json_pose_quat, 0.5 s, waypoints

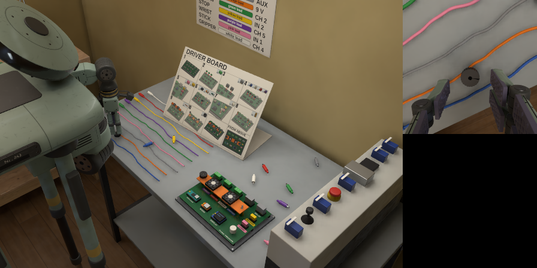R 424 204 55, 0 0 -100, -50 -87 0, 48. Base. Camera -127 -913 995, 51 58 -63, 74 -67 0
{"arm": {"position": [0.424, 0.204, 0.055], "rotation": [0.000, 0.966, -0.259, 0.001], "gripper": 0.048}, "base": [0.000, 0.000, 0.000]}

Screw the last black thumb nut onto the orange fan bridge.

{"arm": {"position": [0.425, 0.204, 0.029], "rotation": [0.001, 0.965, -0.263, 0.001], "gripper": 0.037}}
